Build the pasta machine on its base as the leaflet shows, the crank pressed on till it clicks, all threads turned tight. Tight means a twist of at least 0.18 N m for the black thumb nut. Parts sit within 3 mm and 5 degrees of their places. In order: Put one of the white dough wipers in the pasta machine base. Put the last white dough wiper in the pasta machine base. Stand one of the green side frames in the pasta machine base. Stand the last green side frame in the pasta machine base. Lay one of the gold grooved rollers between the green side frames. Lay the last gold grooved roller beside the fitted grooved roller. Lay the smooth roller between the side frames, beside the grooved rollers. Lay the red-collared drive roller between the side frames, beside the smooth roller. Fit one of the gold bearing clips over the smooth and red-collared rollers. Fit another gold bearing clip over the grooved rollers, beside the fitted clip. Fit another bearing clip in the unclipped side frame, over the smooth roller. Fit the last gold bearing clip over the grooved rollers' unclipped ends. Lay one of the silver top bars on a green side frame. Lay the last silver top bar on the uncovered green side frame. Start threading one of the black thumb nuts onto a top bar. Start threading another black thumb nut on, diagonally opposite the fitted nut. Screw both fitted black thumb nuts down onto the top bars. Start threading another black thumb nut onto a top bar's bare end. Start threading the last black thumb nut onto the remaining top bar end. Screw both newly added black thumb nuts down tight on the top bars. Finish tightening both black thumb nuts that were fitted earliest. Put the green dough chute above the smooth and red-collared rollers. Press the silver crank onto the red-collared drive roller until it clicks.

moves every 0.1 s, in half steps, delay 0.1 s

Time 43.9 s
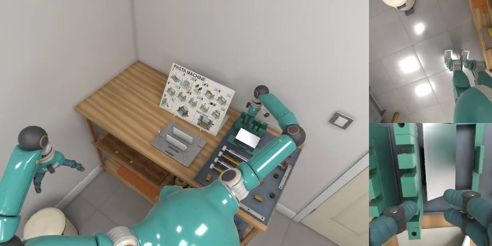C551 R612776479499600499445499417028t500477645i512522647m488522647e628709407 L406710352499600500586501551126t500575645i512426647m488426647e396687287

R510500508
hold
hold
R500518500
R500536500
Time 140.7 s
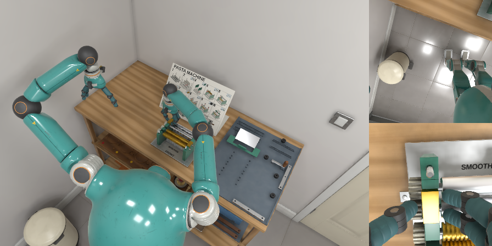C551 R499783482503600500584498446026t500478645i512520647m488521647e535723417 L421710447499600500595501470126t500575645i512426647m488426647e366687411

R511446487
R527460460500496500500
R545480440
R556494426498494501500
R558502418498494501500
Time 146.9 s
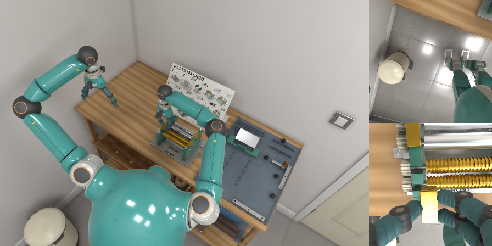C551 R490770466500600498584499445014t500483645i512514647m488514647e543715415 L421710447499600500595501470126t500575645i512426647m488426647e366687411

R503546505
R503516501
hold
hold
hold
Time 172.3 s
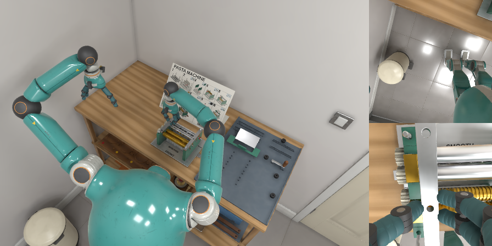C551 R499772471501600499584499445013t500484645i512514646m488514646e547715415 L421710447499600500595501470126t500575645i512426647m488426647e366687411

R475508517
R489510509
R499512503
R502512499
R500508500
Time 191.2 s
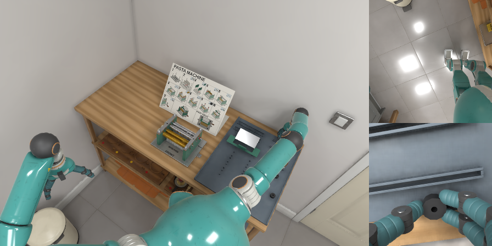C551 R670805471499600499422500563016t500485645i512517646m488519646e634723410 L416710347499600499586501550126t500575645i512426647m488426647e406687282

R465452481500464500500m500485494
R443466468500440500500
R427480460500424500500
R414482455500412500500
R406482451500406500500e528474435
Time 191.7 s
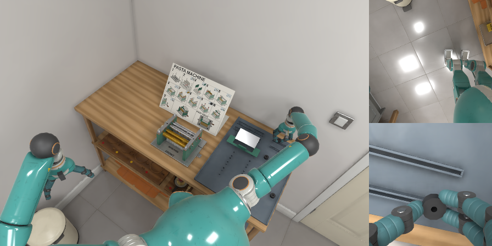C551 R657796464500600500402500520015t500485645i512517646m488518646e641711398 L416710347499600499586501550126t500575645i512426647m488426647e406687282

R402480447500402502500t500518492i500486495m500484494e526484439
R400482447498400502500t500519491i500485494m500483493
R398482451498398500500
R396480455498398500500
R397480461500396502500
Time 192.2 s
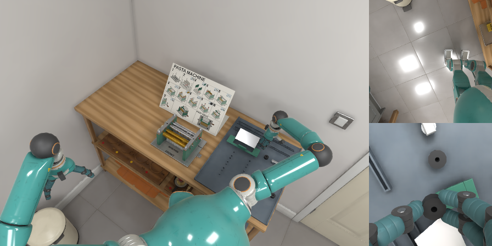C551 R628790449500600499432500427015t500485645i512516646m488518646e647706382 L416710347499600499586501550126t500575645i512426647m488426647e406687282

R397480465500396502500e502504496
R395480471498396502500e500510510
R395480475498394502500
R393480477500394502500
R395480479500396500500
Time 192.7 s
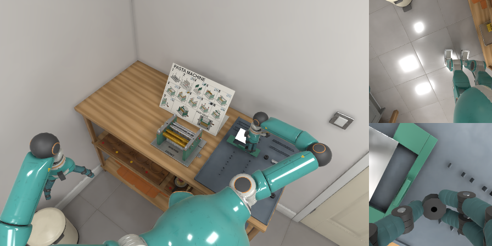C551 R600785442500600499523500403015t500485645i512516646m488518646e645707386 L416710347499600499586501550126t500575645i512426647m488426647e406687282

R395480483500396500500
R394480487500394502500
R396480493500394502500
R394478499500396502500
R394478503500396500500
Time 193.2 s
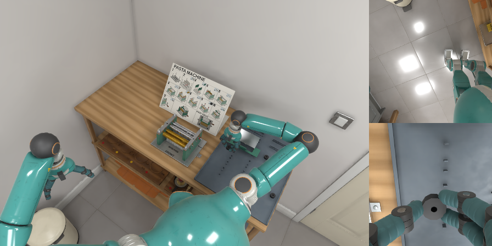C551 R575780439500600499590500456015t500485645i512516646m488518646e639708399 L416710347499600499586501550126t500575645i512426647m488426647e406687282

R392480508500394500500e430502576
R394480511500394502500e424498572
R394478513500394502500e418500567
R394480515500394502500e410502563
R395480519502396502500
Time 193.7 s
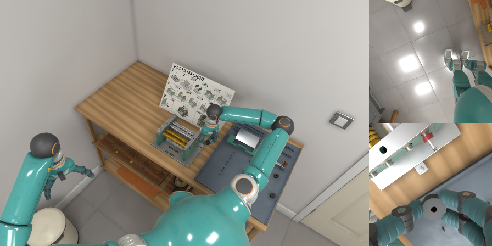C551 R543774442500600499581501559015t500485645i512516646m488518646e615709422 L416710347499600499586501550126t500575645i512426647m488426647e406687282

R393480526502396502500
R395480529502396502500
R397482533502398500500
R397482539502400500500e395506525
R397480541502400502500e393504518
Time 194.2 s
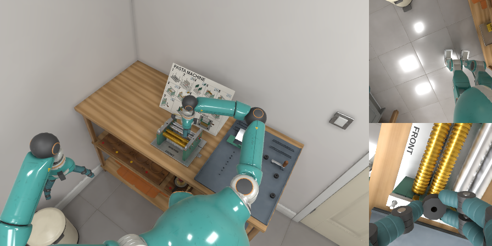C551 R518769449500600499508501600015t500485645i512516646m488518646e593711432 L416710347499600499586501550126t500575645i512426647m488426647e406687282

R399480541502400502500e392506510
R399486541500400502500e388510504
R403486539502404502500
R427510530502428500500
R457532519502456500500
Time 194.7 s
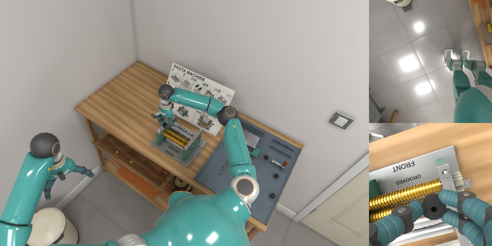C551 R491765460500600498428501570015t500485645i512516646m488518646e563713434 L416710347499600499586501550126t500575645i512426647m488426647e406687282

R482530511502478502500
Rt500518492i500485494
hold
R500500498
R498502496500498500500
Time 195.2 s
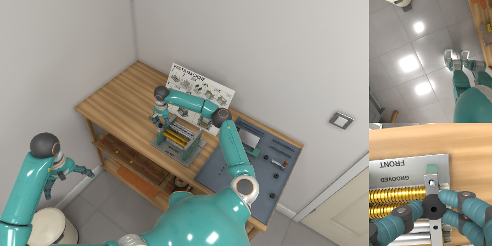C551 R487770462499600499419500559015t500485645i512516646m488518646e556716433 L416710347499600500586501550126t500575645i512426647m488426647e406687282

R492502488500488500500
R487506480500480498500
R489510484502484498500
R496514494
R500514500
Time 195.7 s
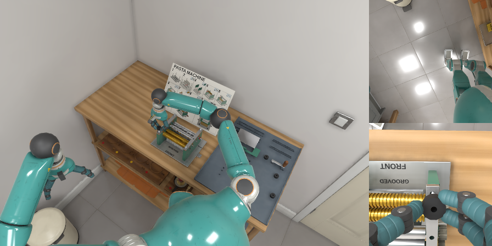C551 R485771459500600500413500549015t500485645i512516646m488518646e555717433 L416710347499600499586501550126t500575645i512426647m488426647e406687282

R500514500
R500508500
R500504500
hold
hold
R500504500
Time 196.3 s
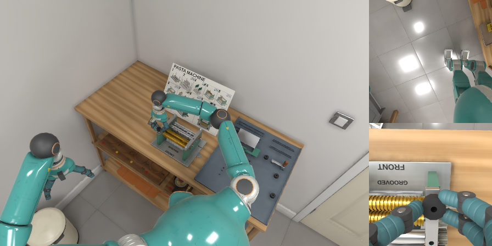C551 R485774459500600500413500550015t500485645i512516646m488518646e555718433 L416710347499600499586501550126t500575645i512426647m488426647e406687282

R500508500
R500508500
R500506500500508500500
R500504498498546500500
R498502498498586500500
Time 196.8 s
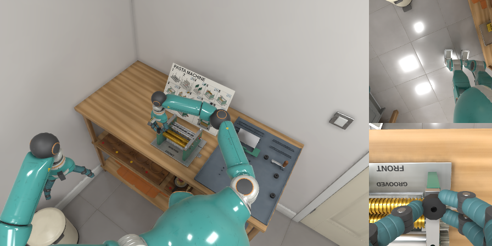C551 R485775459500600499421501561015t500485645i512516646m488518646e555719434 L416710347499600499586501550126t500575645i512426647m488426647e406687282

R496500496500608500500
R496500496500612500500
R496498496500612500500
R496498498500614500500
R496498498500612500500
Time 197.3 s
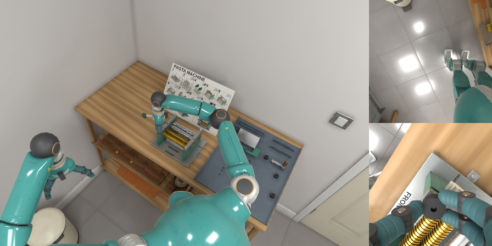C551 R484776458500600500500500600015t500485645i512516646m488518646e555718433 L416710347499600499586501550126t500575645i512426647m488426647e406687282

R496498498498612500500e496488496
R496498500498612500500
R494498500500612500500
R496498500500612500500
R496498500500612500500
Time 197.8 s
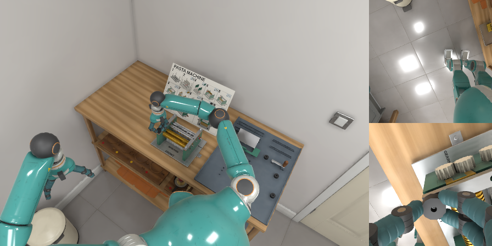C551 R484776459500600500591500542015t500485645i512516646m488518646e553716433 L416710347499600499586501550126t500575645i512426647m488426647e406687282

R496498502500612500500
R498498502500612502500
R498498502500612502500
R498498502500612500500e496486496
R500500502500612500500
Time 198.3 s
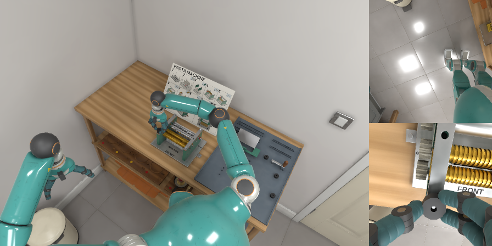C551 R484776460500600500588500452015t500485645i512516646m488518646e553715432 L416710347499600499586501550126t500575645i512426647m488426647e406687282

R500498502500612500500
R500498502500612500500
R502500502500612502500
R502498500500612502500
R502498500498614500500
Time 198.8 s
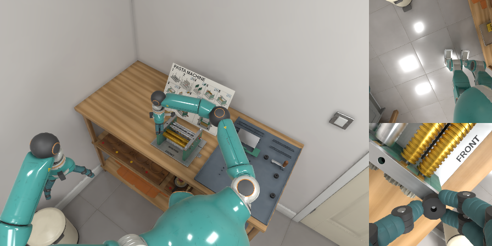C551 R485776460500600500494500400015t500485645i512516646m488517646e553711432 L416710347499600500586501550126t500575645i512426647m488426647e406687282

R502500500498612500500
R502500498500612500500e500482494
R502498498500612500500
R502500496500612500500
R500500496500612500500
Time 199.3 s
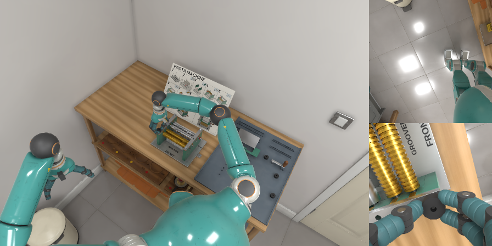C551 R485776460500600500411500454015t500485645i512516646m488517646e554708430 L416710347499600499586501550126t500575645i512426647m488426647e406687282

R500498496498606500500
R500498496498568500500
hold
R500498498500504500500
hold
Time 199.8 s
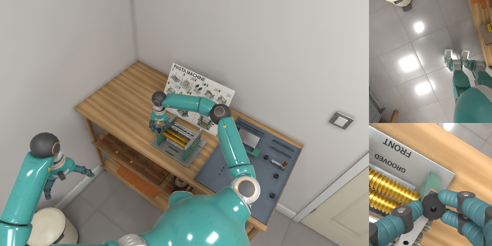C551 R485776459500600499400500503015t500485645i512516646m488517646e553706430 L416710347499600499586501550126t500575645i512426647m488426647e406687282

hold
Rt500514494i500489496m500488496
Rt500505498i500496499m500496499
Rt500499500i500501500m500501500
Rt500498500i500502500m500502500
Rt500497500i500503500m500503500
Rt500496500i500504500m500503500
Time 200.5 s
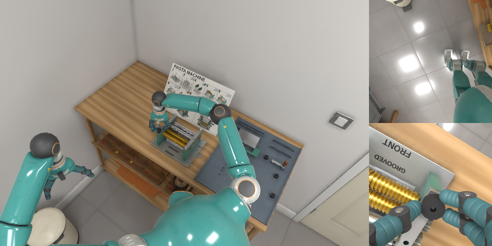C551 R485776459500600499400500503020t500482645i512518646m488520646e553706430 L416710347499600499586501550126t500575645i512426647m488426647e406687282

Rt500494500i500505500m500505500
Rm500504500
Rm500501500
Ri500501501
R500496502
R500474500
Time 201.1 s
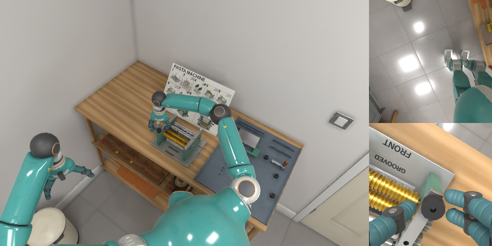C551 R485776459500600499400500503031t500476645i512523646m488524646e553706430 L416710347499600499586501550126t500575645i512426647m488426647e406687282

R500450500
R500436500
R500438500
R500462500
R500488500
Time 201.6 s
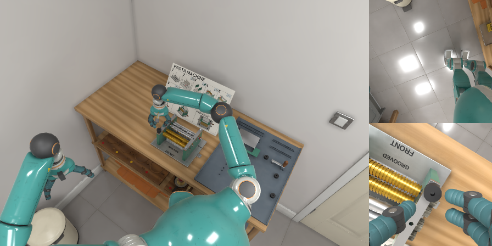C551 R485764459500600499400500503031t500476645i512523647m488523646e553701428 L416710347499600500586501550126t500575645i512426647m488426647e406687282

R500500500
hold
hold
B502503495
B506507486
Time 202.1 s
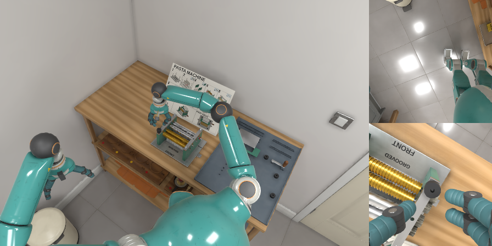C551 R485762459500600499400500503031t500476645i512523647m488523646e553700428 L416710347499600499586501550126t500575645i512426647m488426647e406687282

B510512476
B514516468
B518521459
B522525450
B525528443
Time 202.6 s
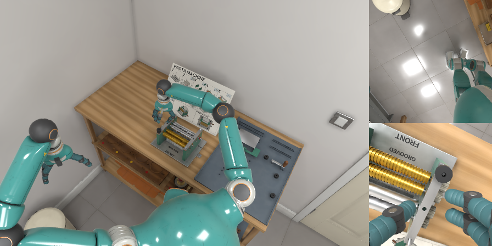C551 R491762465500600499401500514031t500476645i512523647m488523646e555700427 L410710361499600500592501540126t500575645i512426647m488426647e394687295

B528530437
B530532433
B531534430
B532535428
B533535426
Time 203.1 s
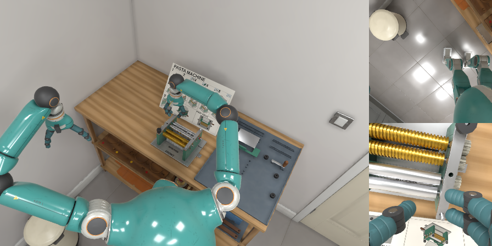C551 R508762477499600500409500540031t500476645i512523647m488523646e559700423 L401710399499600500599501514126t500575645i512426647m488426647e367687343

B533535426
B532535428
B530533432
B528531437
B526528442
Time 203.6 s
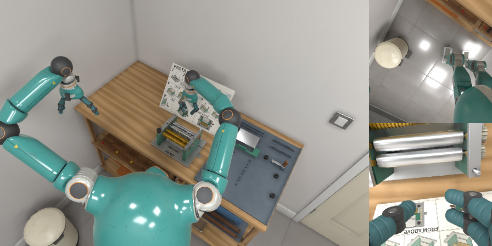C551 R526762484499600500422500563031t500476645i512523647m488523646e562700418 L403710437499600500599501488126t500575645i512426647m488426647e356687391

B523525449
B519522455
B515518464
B511513473
B507508483
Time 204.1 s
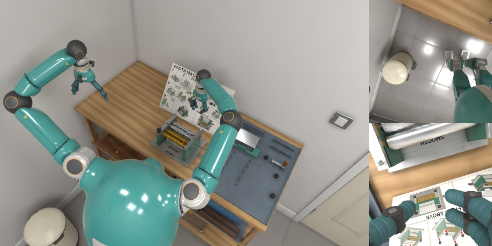C551 R537762486499600500432500573031t500476645i512523647m488523646e562700415 L408710457499600500596501473126t500575645i512426647m488426647e355687417

hold
hold
hold
hold
hold
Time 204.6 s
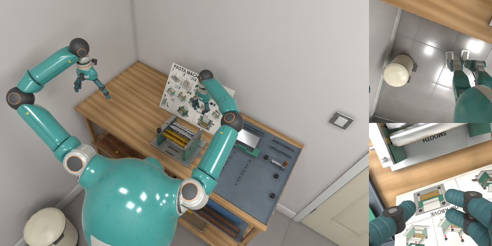C551 R539762485499600500434500575031t500476645i512523647m488523646e563700415 L410710459499600500596501471126t500575645i512426647m488426647e355687422

hold
hold
hold
E502500
E514500
E534500
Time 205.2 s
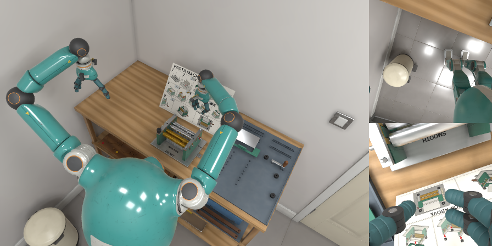C551 R539762486499600500434500575031t500476645i512523647m488523646e563700415 L410710459499600500596501471126t500575645i512426647m488426647e355687422

E548500
E544500
hold
hold
hold
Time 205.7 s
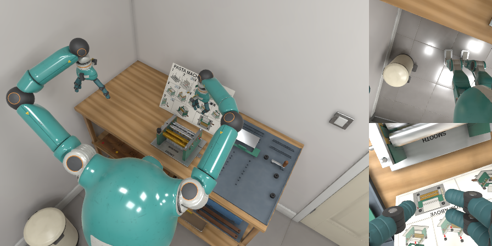C551 R539762486499600500434500575031t500476645i512523647m488523646e563700415 L410710459499600500596501471126t500575645i512426647m488426647e355687422

hold
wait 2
R504502499500496500500 L500504500500496500500t500499500i500501500m500501500
R528510487500482500500 L500520500500470500500t500491500i500509500m500509500
R556522475500464500500 L500538500500442500500t500488500i500512500m500512500
R581530464500448500500 L500552500498418501500t500489500i500511500m500511500
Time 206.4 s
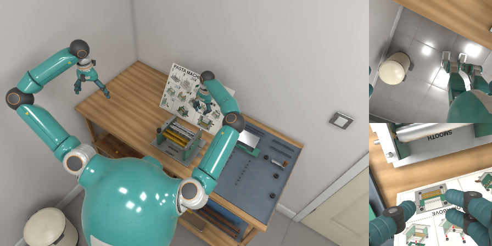C551 R545764483499600500424500565031t500476645i512523647m488523646e568701412 L410714459499600500600501492116t500567646i512434647m488434647e354688422

R593534457500440500500 L501560502498404501500t500492500i500511500m500511500
R599536455500436500500 L500564500500398500500t500493500i500511500m500511500
R597536456500434500500 L500566500500398500500t500494500i500511500m500511500e484514489
R596534458502434499500 L500564500500398500500t500494500i500511500m500511500
R597534456502434499500 L500564500500396500500t500494500i500511500m500511500
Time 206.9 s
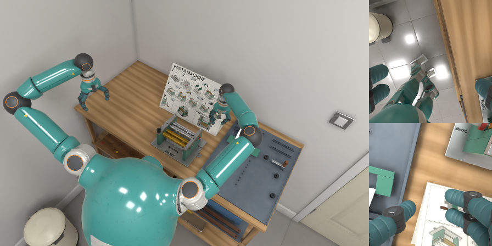C551 R568773473499600500402499518031t500476645i512523647m488523646e582706401 L410730460499600499574501568090t500556646i512449647m488449647e351692421

R597538456499436498500 L500566500498396501500t500493500i500511500m500511500
R599538458499436498500 L500564500500396500500t500492500i500511500m500511500
R599536458500434500500 L498564501500396500500t500491500i500512500m500512500
R597534456502434499500 L498564501500398500500t500491500i500512500m500512500
R596536455502434499500 L500564500500398500500t500491500i500512500m500512500e498506497
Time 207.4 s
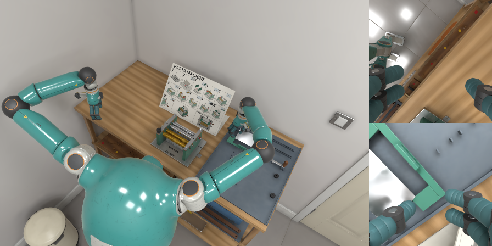C551 R594782461499600500408499460031t500476645i512523647m488523646e593712388 L410747460500600499487501599062t500545646i512466647m488466647e348697420

R599536455500434500500 L500564500500398500500t500490500i500506500m500506500
R599536455499434498500e517518472 L500556500500408500500t500489500i500505500m500505500
R597534456500434497500e513516478 L500546500499426498500t500488500
R596536458502434499500 L500526500499458498500t500495499i500505499m500505499
R596536458502436499500 L500508500500484500500t500482494i500515495m500515495
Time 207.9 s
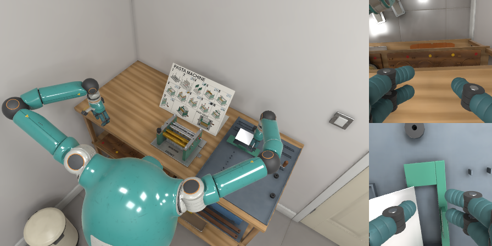C551 R620792449500600500447500415031t500476645i512523647m488523646e599718380 L410762460501600500421501561037t500530646i512476647m488476647e347699420

R585534461500442500500 Lt500495499i500503499m500503499
R569526468499452498500 Lt500485496i500508498m500508498
R540514483500472497500 Lt500505502i500492502m500492502
Lt500505502i500493502m500493502
R500498500500498500500
